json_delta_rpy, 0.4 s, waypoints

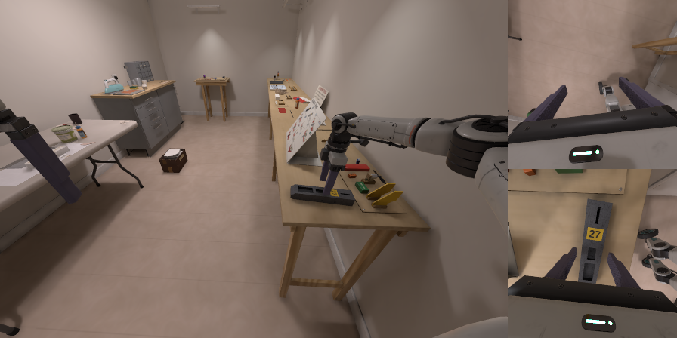R 552 -472 74, 0 0 -100, -88 48 0, 76. L 455 267 323, 0 0 -100, -1 -100 0, 128. Base. Head -19 36. Camera 153 -29 526, 77 -27 -58, -33 -94 0

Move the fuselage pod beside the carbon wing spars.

{"right": {"position": {"x": -0.4, "y": -0.2, "z": -54.1}, "rotation": {"roll": 0.0, "pitch": 0.0, "yaw": -0.5}}, "left": {"position": {"x": 0.0, "y": -0.1, "z": 0.0}}}
